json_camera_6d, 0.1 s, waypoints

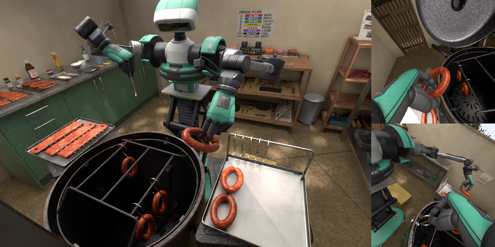R -232 -210 790, 13 70 70, 95 11 -29, 0, tips 13 41 124, 19 49 125, 6 45 63, -10 43 56, -22 42 51. L 61 31 574, -24 72 65, 19 -62 76, 19, tips 15 -29 124, 24 -62 126, 7 -63 126, -10 -43 56, -22 -42 51. Base. Camera 1566, -6 -83 -56
{"right": {"position": [-0.232, -0.210, 0.790], "rotation": [0.284, -0.701, 0.654, 0.950, 0.111, -0.293], "gripper": 0.000, "thumb": [0.013, 0.041, 0.124], "index": [0.019, 0.049, 0.125], "middle": [0.006, 0.045, 0.063], "ring": [-0.010, 0.043, 0.056], "little": [-0.022, 0.042, 0.051]}, "left": {"position": [0.061, 0.031, 0.574], "rotation": [-0.951, -0.310, -0.013, 0.193, -0.622, 0.759], "gripper": 0.019, "thumb": [0.015, -0.029, 0.124], "index": [0.024, -0.062, 0.126], "middle": [0.007, -0.063, 0.126], "ring": [-0.010, -0.043, 0.056], "little": [-0.022, -0.042, 0.051]}, "base": [0.000, 0.000, 0.000]}

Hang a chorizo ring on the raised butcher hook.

{"right": {"position": [-0.232, -0.209, 0.790], "rotation": [0.284, -0.701, 0.654, 0.950, 0.111, -0.293], "gripper": 0.000, "thumb": [0.016, 0.053, 0.120], "index": [0.019, 0.038, 0.120], "middle": [0.006, 0.045, 0.064], "ring": [-0.010, 0.043, 0.056], "little": [-0.021, 0.041, 0.052]}, "left": {"position": [-0.009, 0.001, 0.626], "rotation": [-0.707, -0.692, 0.145, 0.643, -0.543, 0.540], "gripper": 0.004, "thumb": [0.017, -0.048, 0.119], "index": [0.023, -0.054, 0.123], "middle": [0.006, -0.054, 0.122], "ring": [-0.010, -0.043, 0.056], "little": [-0.021, -0.042, 0.051]}, "base": [0.000, 0.000, -0.001]}
